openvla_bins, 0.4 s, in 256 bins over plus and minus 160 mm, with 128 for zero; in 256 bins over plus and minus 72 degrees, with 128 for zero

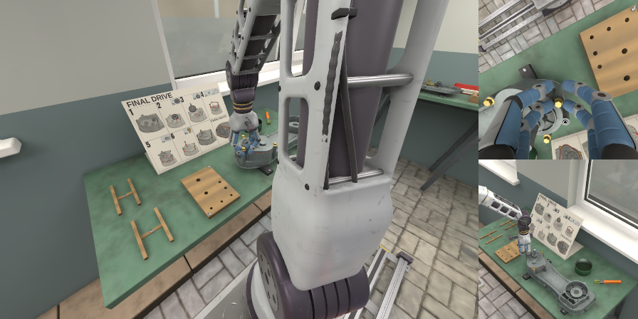R 20 -38 609, 6 79 61, -96 21 -19, 13, tips 18 -14 147, 18 14 147, -18 15 147, -18 -15 147. Base. Head -39 40. Camera 490, 0 -77 -64

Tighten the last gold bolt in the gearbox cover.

126 129 128 129 141 140 0 128 134 125 128 118 123 128 117 123 128 139 123 128 128 128 128 128
